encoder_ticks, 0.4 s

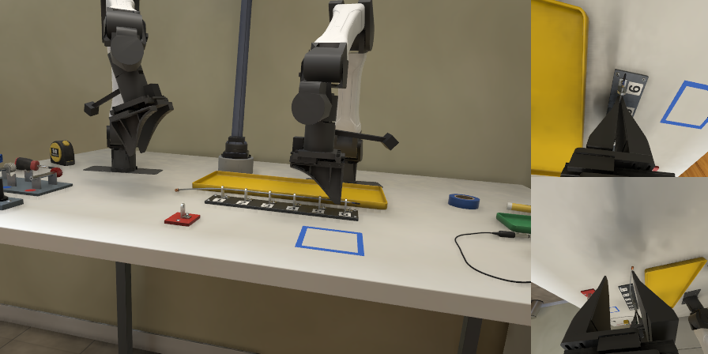R joints 24 -13 122 59 73 -51, 270 -188 92, 6 34 -94, -97 22 1, 40. L joints 21 10 114 56 90 -79, 350 235 31, 0 0 -100, 98 -18 0, 3. Camera 1058 106 210, -98 -2 -20, -3 100 5
2322,1904,3432,2720,2882,1466,40,2288,2165,3348,2681,3074,1146,3

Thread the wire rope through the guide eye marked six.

2322,1904,3432,2720,2882,1466,40,2263,2154,3356,2675,3062,1114,11
